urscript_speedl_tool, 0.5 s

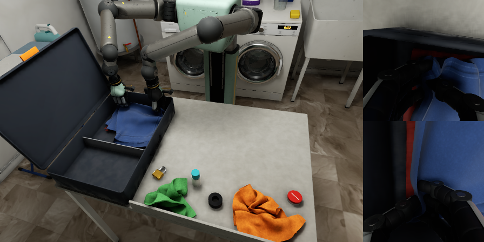R -398 780 962, 2 100 5, -18 5 -98, 2, tips 0 -13 143, 23 0 145, 0 6 148, -23 -6 143. L -200 778 899, 2 100 5, -25 5 -97, 3, tips 0 14 142, 23 4 144, 0 -6 148, -23 -1 145. Base. Camera 853, -7 70 71, 99 10 0

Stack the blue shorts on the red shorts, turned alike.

speedl(in_tool([0.001, -0.009, 0.008, 0.11, 0.00, 0.05]), a=5) # right
rq_move(254) # right
set_thumb([0.000, 0.000, 0.000]) # right
set_index([0.000, 0.000, 0.000]) # right
set_middle([0.000, 0.000, 0.000]) # right
set_ring([0.000, 0.000, 0.000]) # right
speedl(in_tool([0.001, -0.008, 0.009, 0.11, 0.00, 0.03]), a=5) # left
rq_move(255) # left
set_thumb([0.000, 0.000, 0.000]) # left
set_index([0.000, 0.000, 0.000]) # left
set_middle([0.000, 0.000, 0.000]) # left
set_ring([0.000, 0.000, 0.000]) # left
set_base([0.000, 0.000, 0.000])
